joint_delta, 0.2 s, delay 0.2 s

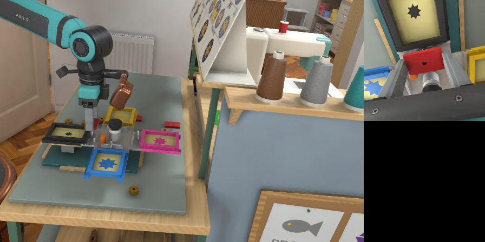R joints 36 9 91 0 80 -26, 622 -401 122, 0 0 -100, 17 99 0, 53. Camera 641 -1324 620, 22 86 -46, 97 -19 11

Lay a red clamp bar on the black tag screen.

R501500502499496502490
